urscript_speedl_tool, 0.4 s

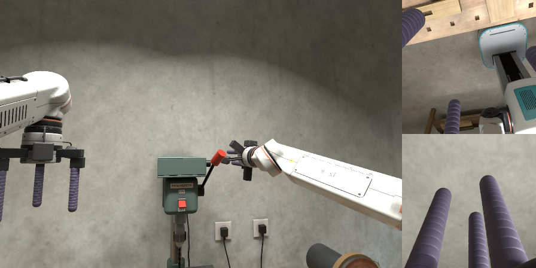R 132 10 765, -27 -1 96, -77 -60 -22, 37. L -342 114 416, 0 100 0, 98 0 19, 116. Camera 1498, 0 -10 99, 100 0 0

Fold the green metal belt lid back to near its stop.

speedl(in_tool([0.028, 0.032, -0.016, -0.44, 0.04, -0.35]), a=5) # right
rq_move(173) # right
speedl(in_tool([0.000, 0.000, 0.000, 0.00, 0.00, 0.00]), a=5) # left
rq_move(0) # left
